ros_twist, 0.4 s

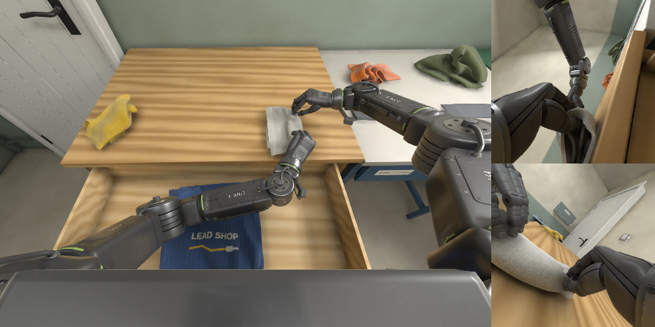R 628 -178 176, 13 57 -81, 18 79 59, 3, tips 12 30 105, 18 45 106, 4 47 105, -11 38 102, -23 40 92. L 504 -175 178, 86 -12 -50, -34 58 -74, 2, tips 13 -29 105, 17 -45 106, 2 -43 107, -11 -39 103, -23 -40 92. Base. Head 0 57. Camera 124 -1 637, 54 0 -84, 0 -100 0

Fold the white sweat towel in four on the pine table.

right_twist: {linear: {x: -0.005, y: -0.002, z: 0.003}, angular: {x: 0.00, y: -0.01, z: 0.00}}
right_gripper: {position: 0.000}
right_thumb: {thumb_x: 0.000, thumb_y: 0.000, thumb_z: 0.000}
right_index: {index_x: 0.000, index_y: 0.000, index_z: 0.000}
right_middle: {middle_x: 0.000, middle_y: 0.000, middle_z: 0.000}
right_ring: {ring_x: 0.000, ring_y: 0.000, ring_z: 0.000}
right_little: {little_x: 0.000, little_y: 0.000, little_z: 0.000}
left_twist: {linear: {x: -0.006, y: -0.002, z: 0.003}, angular: {x: 0.00, y: -0.01, z: 0.00}}
left_gripper: {position: 0.000}
left_thumb: {thumb_x: 0.000, thumb_y: 0.000, thumb_z: 0.000}
left_index: {index_x: 0.000, index_y: 0.000, index_z: 0.000}
left_middle: {middle_x: 0.000, middle_y: 0.000, middle_z: 0.000}
left_ring: {ring_x: 0.000, ring_y: 0.000, ring_z: 0.000}
left_little: {little_x: 0.000, little_y: 0.000, little_z: 0.000}
cmd_vel: {linear: {x: -0.109, y: -0.057}, angular: {z: 0.012}}
head: {pan: 0.00, tilt: 0.00}
